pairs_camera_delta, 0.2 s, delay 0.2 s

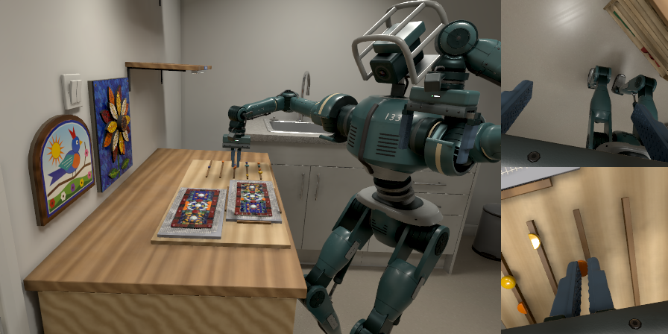R -62 -12 1370, -6 95 29, -100 -5 -4, 9. L 365 -35 666, -5 95 29, -55 -27 79, 110. Base. Camera 449, 5 -95 -29

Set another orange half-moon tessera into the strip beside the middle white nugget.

R: position x=+31 y=+14 z=-80 rotation rx=+0.0 ry=+0.0 rz=-0.1 grip=-9 | L: position x=+0 y=+0 z=+0
